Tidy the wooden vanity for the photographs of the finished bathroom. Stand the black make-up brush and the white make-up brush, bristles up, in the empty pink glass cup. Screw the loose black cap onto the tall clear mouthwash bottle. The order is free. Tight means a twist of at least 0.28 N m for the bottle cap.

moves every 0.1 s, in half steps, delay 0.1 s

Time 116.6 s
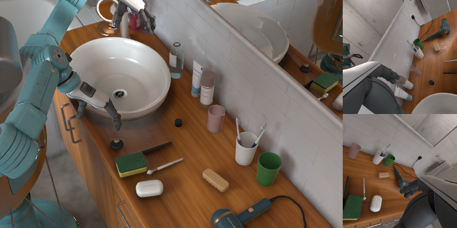C545 R460724464500600500596500473096t515488623i521606624m504606625e426680398 L480709556500600500404500526096t515512623i521394624m504394625e423710603

hold
L500500491t500494501i500506501m500506500
L504500477t500489501i500511501m500512500
L504500477t500489501i500512501m500512500
L502500488t500488500i500512500m500512500
Lt500488500i500511500m500512500
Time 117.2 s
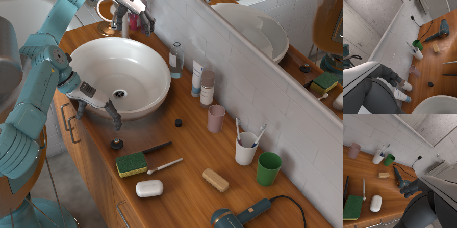C545 R460724464500600500596500473096t515488623i521606624m504606625e426680398 L481709552500600500404500526078t515500624i521408626m504407625e422707602

Lt500488500i500511500m500512500
Lt500487500i500511500m500512500
Lt500489500i500512500m500512500
L502502501t500490500i500512500m500512500
L503506502t500491500i500511500m500512500
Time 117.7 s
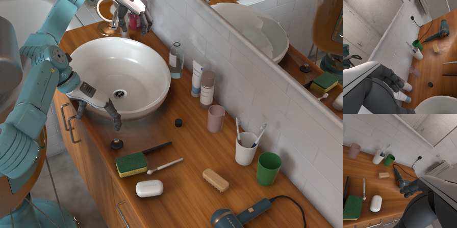C545 R460724464500600500596500474096t515488623i521606624m504606625e426680398 L481709552500600500404500526042t515482624i521426626m504425625e422707602

L510514503497500501500t500491500i500506500m500505500
L514522503t500497500i500504500m500504500
L520530505496502502500t500497500e500518504
L523540504496502502500t500498499i500503499e500522504
L526546503495502502500t500491498i500507498m500504499e504530505
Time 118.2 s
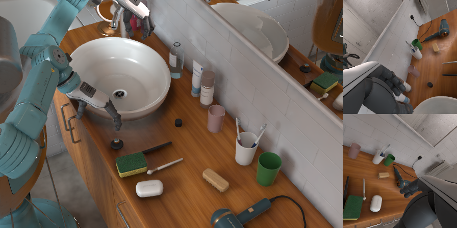C545 R460724464500600500596500474096t515488623i521606624m504606625e426680398 L485716553499600497404499527027t515475624i521433625m504433625e423711603

L528554500495504502500t500499500i500501500m500501500e507536504
L532562493494508503500t500495499i500503499m500502499
L534570485495510504500t500503501i500496501m500498500
L533576478495510504500
Re501500498 L530578467495514502500e524546495
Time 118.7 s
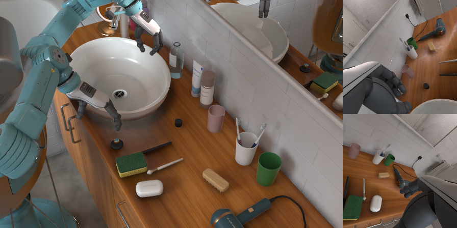C545 R460724464500600500596500474096t515488623i521606624m504606625e426680398 L493733550495600493406498534023t515472624i521434625m504433625e426722603

L527580456496518500500e529548489
L527578444497520501500e533546486
L521582434497522501500e535544483
L517578425498526499500e537538480
L509576420498528499500e539534476
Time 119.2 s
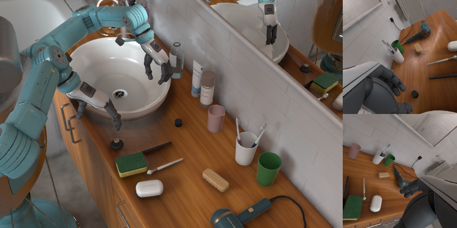C545 R460724464500600500596500474096t515488623i521606624m504606625e426680398 L499754535493599491414498552025t515473624i521433625m504433625e435734599

L503570417499530497500e537530475
L495568415502530497500e538524473
L490560416503530495500e540516470
L486554419501530494500e536514472
L482550426501528494500e532512472
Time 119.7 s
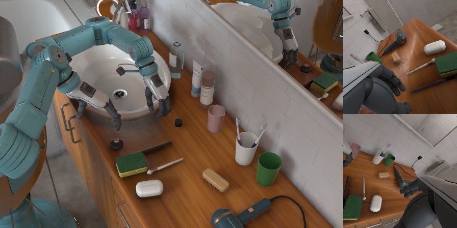C545 R460724464500600500596500474096t515488623i521606624m504606625e426680398 L498771513494600495432500573025t515473624i521433625m504433625e446740592

L480544434503526495500e531506474
L478538442504526493500e528502475
L480532450503522495500e524500477
L481526460503518495500e520498481
L483522470502516497500e516498484
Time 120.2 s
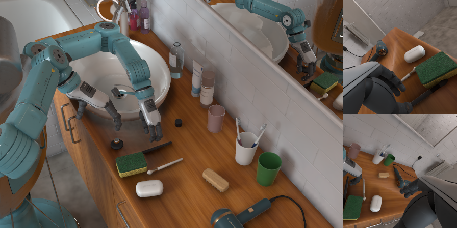C545 R460724464500600500596500474096t515488623i521606624m504606625e426680398 L493780498499600499449500586025t515473624i521433625m504433625e453741585

L488516477502512497500e511500488
L494510485501508498500e507502492
L497506494e505500496
L498502499
hold
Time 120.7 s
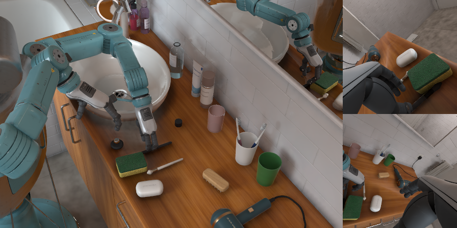C545 R460724464500600500596500474096t515488623i521606624m504606625e426680398 L491783494500600500455500589025t515473624i521433625m504433625e455741583

hold
hold
L499518502
L497538501
L497546501
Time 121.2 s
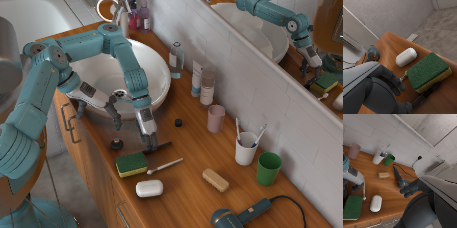C545 R460724464500600500596500474096t515488623i521606624m504606625e426680398 L491785495500600500455500589025t515473624i521433625m504433625e455741584

L498542499
L497526501
L497510501
hold
L500500500
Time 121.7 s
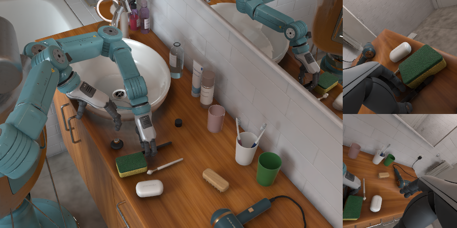C545 R460724464500600500596500474096t515488623i521606624m504606625e426680398 L490793495500600500455500589025t515473624i521433625m504433625e454744584

hold
L500502500
L500504500
L501508498
L501508498
L500510500
L500510500
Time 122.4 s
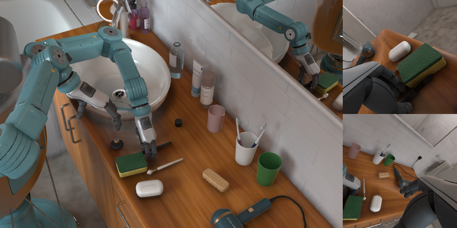C545 R460724464500600500596500474096t515488623i521606624m504606625e426680398 L491794495500600500455500589025t515473624i521433625m504433625e454745584

L500500500
hold
hold
hold
hold
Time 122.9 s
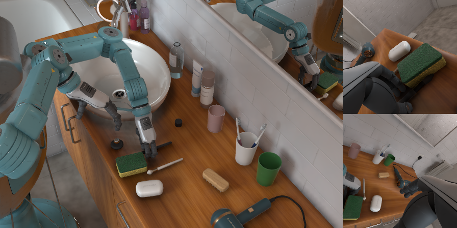C545 R460724464500600500596500474096t515488623i521606624m504606625e426680398 L491794494500600500455500589025t515473624i521433625m504433625e454745584

hold
Lt500496500i500503500m500503500
Lt500495500i500505500m500504500
Lt500495500m500504500
Lt500495500i500505500m500504500
Lt500496500i500505500m500504500
Lt500496500i500505500m500504500
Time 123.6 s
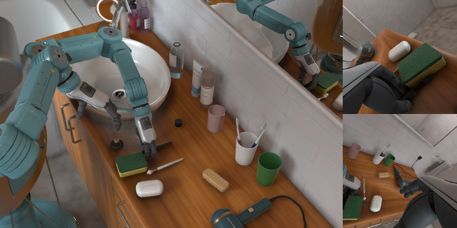C545 R460724464500600500596500474096t515488623i521606624m504606625e426680398 L491794495500600500455500589015t515468624i521439625m504438625e454745584

Lt500495500i500505500m500504500
Lt500495500i500505500m500505500
Lt500500499i500501500
Lt500498499i500502499m499500500
Lt500492498i500505498m500501499
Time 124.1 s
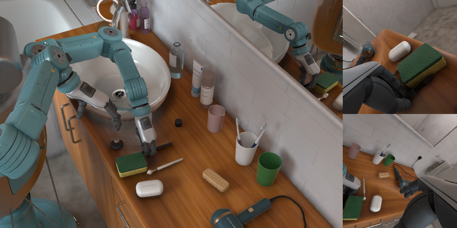C545 R460724464500600500596500474096t515488623i521606624m504606625e426680398 L491794494500600500455500589009t515467625i521443626m504443625e454745584

Lt501487496i499508497m500502498
L502494501t501484495i499510496m501504498
L504466500498498499500
L509436500495492502500
L522424498486484504500
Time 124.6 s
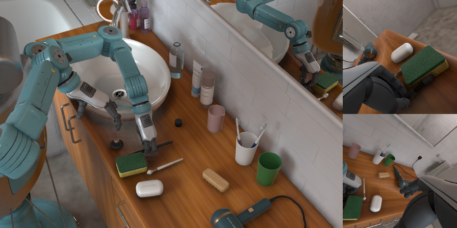C545 R460724464500600500596500474096t515488623i521606624m504606625e426680398 L491787494500600498452502588006t515464624i521444625m505443625e454743584

L535428499479476504500
L541438500475472504500
L543444501473470503500
L543450501473470503500
L542454503475470504500
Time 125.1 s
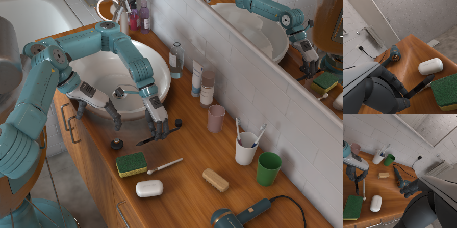C545 R460724464500600500596500474096t515488623i521606624m504606625e426680398 L502771494499597476432517572006t515464624i521444625m505443625e452740586

L543460506475470504500
L545464509475470504500
L545468509475470504500
L544472511475470504500
L543476513475470504500
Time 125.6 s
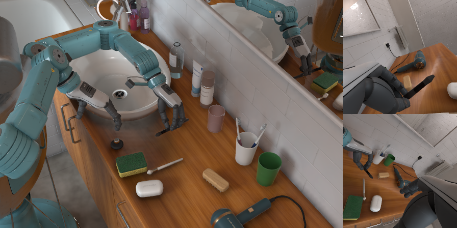C545 R460724464500600500596500474096t515488623i521606624m504606625e426680398 L513761495505589455415527545006t515464624i521444625m505443625e451739588

L544478516474470501500
L546482517476470502500
L545484518475472504500e496502502
L544484520475472504500e496502502
L544484523475470504500
